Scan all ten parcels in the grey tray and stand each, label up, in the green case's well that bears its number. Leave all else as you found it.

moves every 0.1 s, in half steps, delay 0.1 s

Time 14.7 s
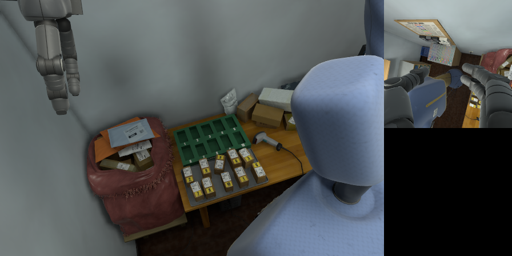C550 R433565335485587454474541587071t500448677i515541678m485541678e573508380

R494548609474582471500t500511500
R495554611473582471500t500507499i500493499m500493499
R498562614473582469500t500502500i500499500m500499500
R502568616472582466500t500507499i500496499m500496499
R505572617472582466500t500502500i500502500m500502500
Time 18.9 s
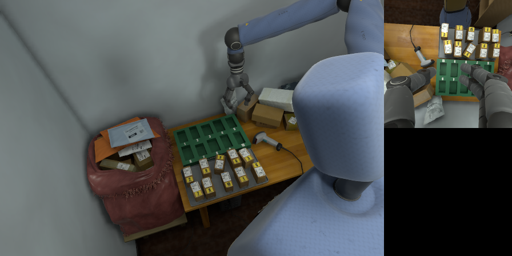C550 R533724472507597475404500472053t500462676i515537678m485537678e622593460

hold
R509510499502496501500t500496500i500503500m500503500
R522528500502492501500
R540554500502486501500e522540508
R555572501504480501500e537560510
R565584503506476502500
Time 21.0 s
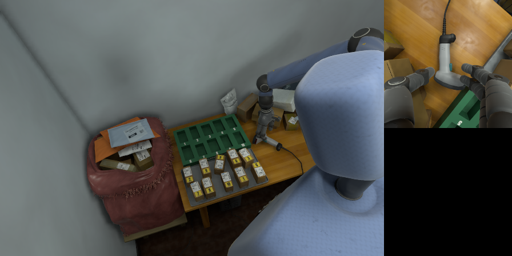C550 R577795477512599489433500425059t500458676i515540678m485540678e649644460

R499502497502500501500
R499500497e508514496
Re508514496
hold
hold
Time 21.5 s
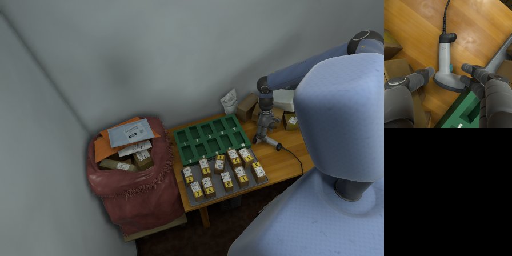C550 R577797477512599489433500425059t500458676i515540678m485540678e650646459

hold
R500504496
R502512494
R503524493502498501500
R505530493
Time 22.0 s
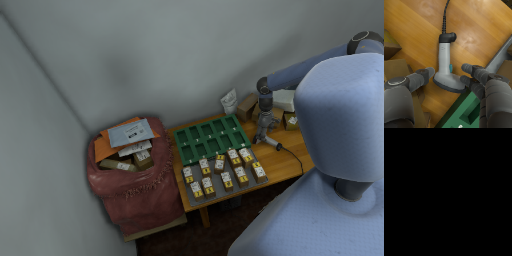C550 R577799476512599489434500425059t500458676i515540678m485540678e649648459

R505534493
R505532493
R503532493
R502530494
R504526495
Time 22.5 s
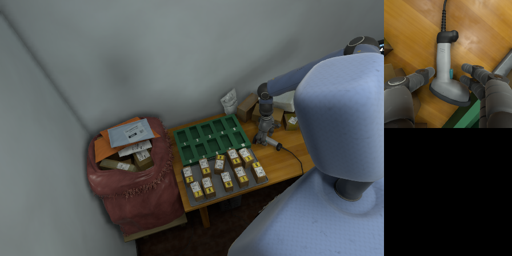C550 R578808475512599490434500425059t500458676i515540678m485540678e648653459

R501516496
R500506496501500503500
hold
hold
hold
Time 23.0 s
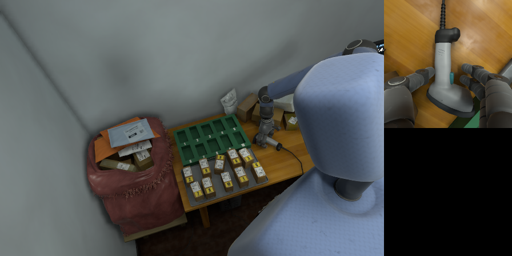C550 R579812475511599490434500425059t500458676i515540678m485540678e648655459

hold
hold
R501496498
hold
R501498498
R501498498
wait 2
Rt500504500i500496500m500496500
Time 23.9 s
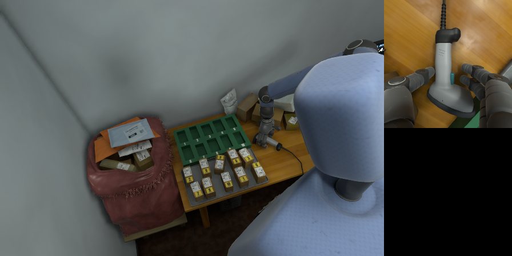C550 R579812475511599490434500425059t500458676i515540678m485540678e648655459

hold
Rt500504500i500496500m500496500
Rt500504500i500496500m500496500
Rt500504500i500496500m500496500
Rt500499500i500496500m500496500
Ri500496500m500496500
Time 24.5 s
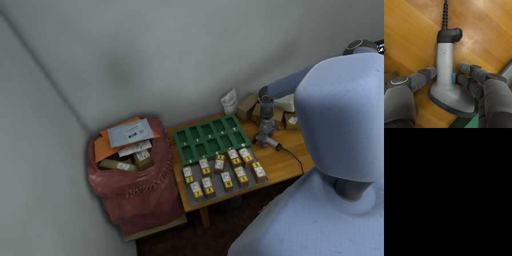C550 R579812475511599490434500425047t500464676i515533678m485533678e648655459

Ri500496500m500496500
Ri500496500m500496500
Ri500496500m500496500
Ri500496500m500496500
Ri500496500m500501500
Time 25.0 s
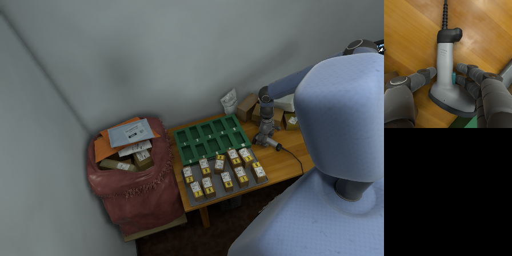C550 R579812475511599490434500425043t500461676i515527677m485528678e648655459

Ri500496500
Ri500496500
Ri500496500
Ri500496500
Ri500496500
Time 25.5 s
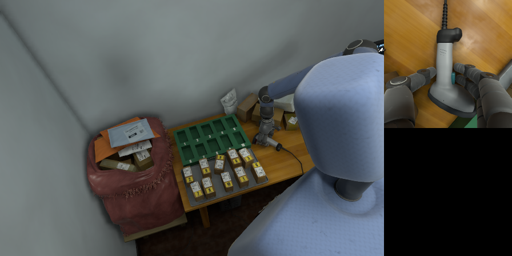C550 R579812475511599490434500425041t500461676i515521677m485530678e648655459

Ri500496500
Ri500496500
Rt500505499i500498499m500497499
Rt500517496i500490496m500488497
Rt500528491i500481492m500480494
Rt500529490i500477490m500480493
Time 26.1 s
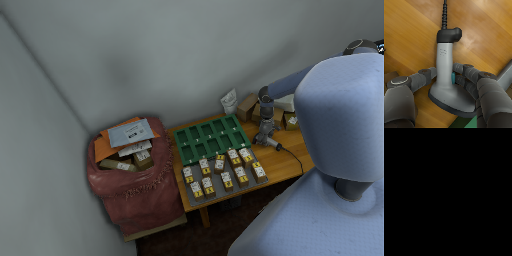C550 R579812475511599490434500425033t500466675i515519677m485524677e648655459

Rt500529490i500474489m500481494
hold
hold
R497478497m500481493
R496458494e504478501
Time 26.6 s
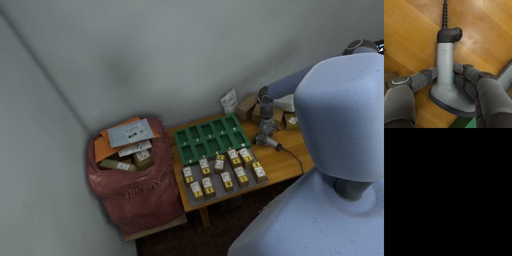C550 R579811475511599490434500425032t500467675i515519677m485523677e649654459

R493434491
R488414487
R482404485501496498500
R475404482503492497500e504458501
R463406480507484498500e489456507
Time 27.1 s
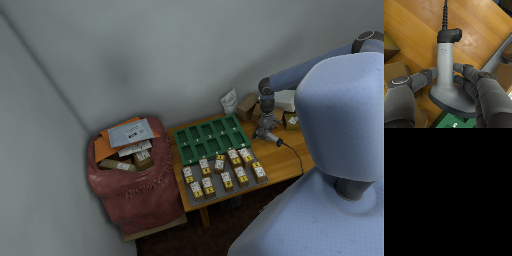C550 R576791472511599493436502423032t500467675i515519678m485523676e653643458

R449410477510476497500e474458512
R436418472513468494500e454462519
R425426468518462492500e429462525
R417438465522456493500e415470528
R415448464522454493500e409472526
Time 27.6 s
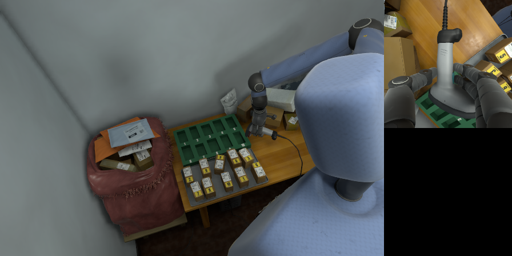C550 R559771466514598511461516409032t500467675i515519678m485523677e641633463

R419452465522454493500e404476524
R419456465522454493500e401478521
R419456465524454494500e396480517
R421456466524454494500e395480512
R419454465524454494500e395478508
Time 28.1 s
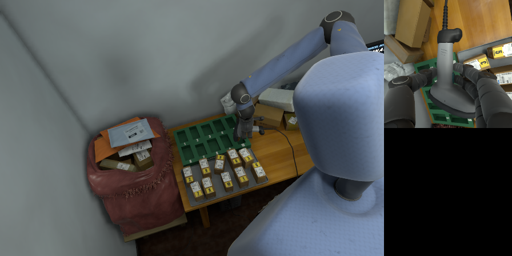C550 R538760458509593536502536407032t500467675i515519678m485523677e614626468

R419456465524454494500i500473488e394472503
R419462465523454496500e384450495
R418462467522456498500e386448490
R421466466523456500500e404466488
R420470464523454500500e400462482
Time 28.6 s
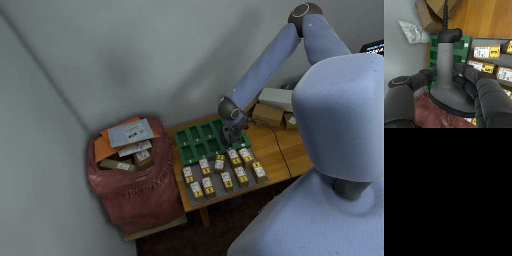C550 R517750450493583555538553424032t500467675i515519678m485523677e583615466

R419474465525454503500e409466481
R416474467524454505500e435484484
R419482465523454507500e470514495
R420482468522454508500e499524504
R434486471518460509500e527528512
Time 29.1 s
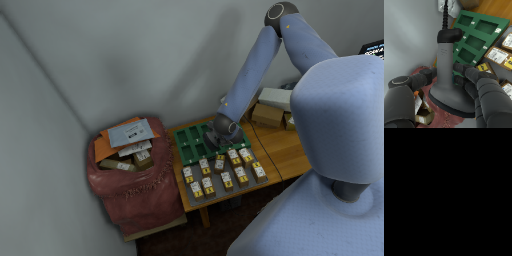C550 R495745443465570562560568458032t500467675i515519678m485523677e565612462

R449492477514470509500e551528517
R456494479512474509500e565526520
R460494481510476508500e574512519
R466496481509480505500e574504513
R473494481506482507500e565494514
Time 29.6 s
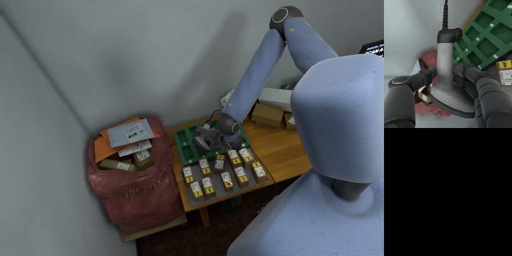C550 R483744439447560560563575479032t500467675i515519678m485523677e574617465

R473494481504484506500e545476504
R474494484504484506500e512458496
R471492485504484506500e481446489
R471494485504484506500e491472495
R468492488504484506500e515512501
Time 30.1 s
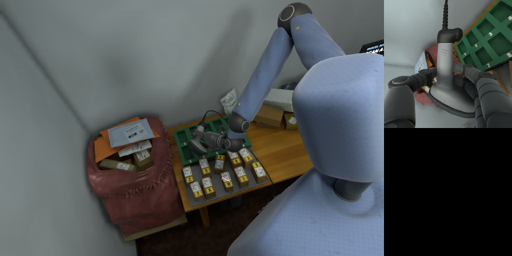C550 R476744436438555555561578491032t500467675i515519678m485523677e578614465

R470496489506484507500e537552514
R467494490507482509500e536566513
R469496491507480509500e523558507
R465496491507480509500e512546502
R463496490507480509500e509540503
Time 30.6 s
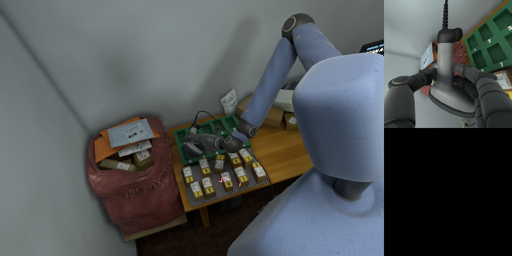C550 R468744433428549548558582504032t500467675i515519678m485523677e584628467

R451500484510472512500e526568505
R432502477515462516500e549602506
R422508475518456520500e564624500
R417506476519452522500e566620495
R417500477519452522500e557606489
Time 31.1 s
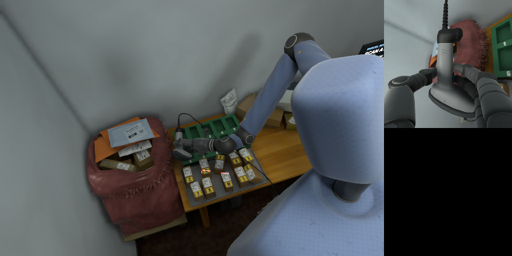C550 R450745427410533528541586530032t500467675i515519678m485523677e593651467

R419508472518452522500e542598486
R426520468516456519500e522592482
R440540467513462516500e494576483
R464546471509474510500e481552487
R484534479504486506500e482530491
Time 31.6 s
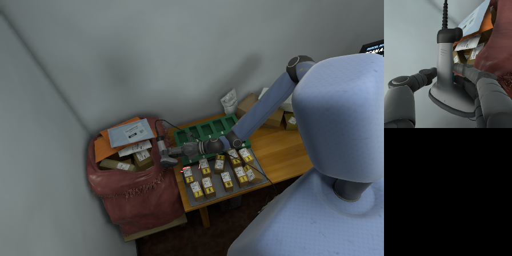C550 R432752419402518499515585551032t500467675i515519677m485523677e595672463

R498522489
R500512494
R501506496
R500502496501498498500
R500500496
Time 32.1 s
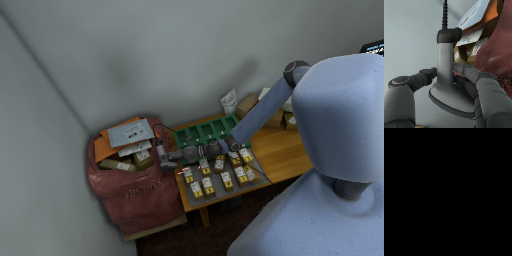C550 R433756417402517497513585551032t500467675i515519677m485523677e594675463

hold
hold
hold
hold
hold
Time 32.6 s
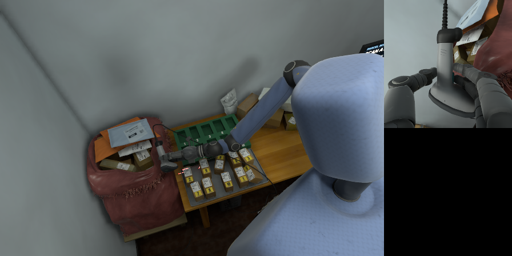C550 R432756417402517497514585551032t500467675i515519677m485523677e594675463

R500498489
R503498482502498501500t500527491i500472488
R505496476
R505496476
R503498475
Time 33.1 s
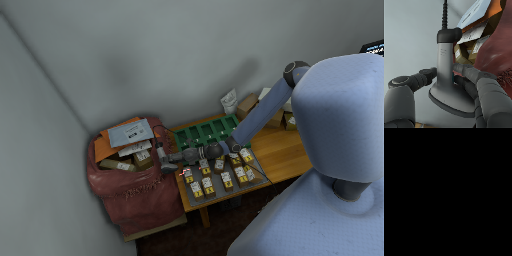C550 R433756413402517497513585552032t500466675i515518677m485523677e594676462

R507498477500500500500
R523498489498506499500
R543496505497512497500e537504499
R562498523497520497500e556504499
R572496531495524496500e565508497
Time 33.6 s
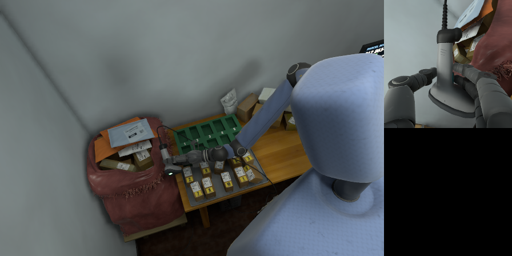C550 R442756414402519505519585549032t500466675i515518677m485523677e601678462

R578500536493526495500e575512494
R577498535493526495500e572512491
R577498535495526496500e570510490
R578498538495526496500e569510487
R578500538495526496500e567510487
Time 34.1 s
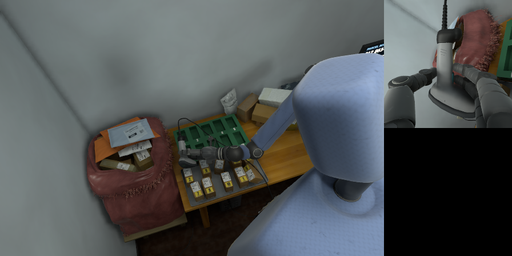C550 R462756424406524526533587538032t500466675i515518677m485523677e619680460

R573498534493526497500e561508486
R553498524494520498500
R531498514499512497500
R514498507501506498500
R507496503500504500500
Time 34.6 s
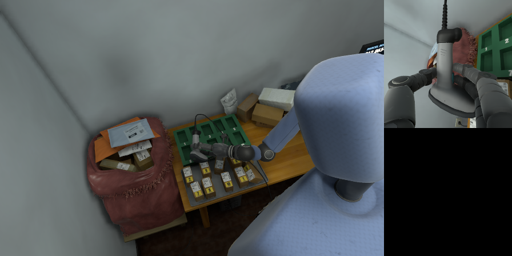C550 R475757431412528538540587529032t500466675i515518677m485523677e629682458

R504496500
R503496499500502500500
hold
hold
hold
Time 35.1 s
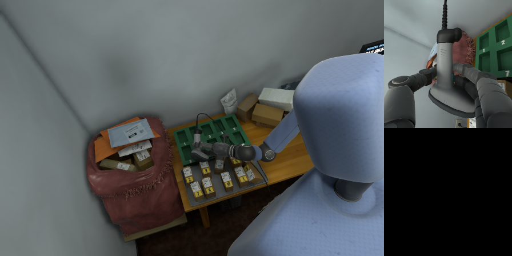C550 R476756432412528539540587528032t500466675i515518677m485523677e630682457

hold
hold
R500498496
hold
hold
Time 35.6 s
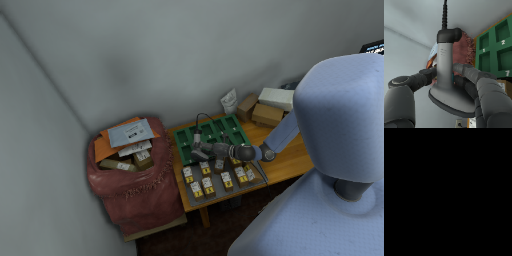C550 R476757431412528539540587528032t500466675i515518677m485523677e630682457

hold
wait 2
Rt500523494i500478491m500485495
Rt500517496i500482493m500489496
Rt500511498i500487495m500494498
Rt500507499i500490497m500497499
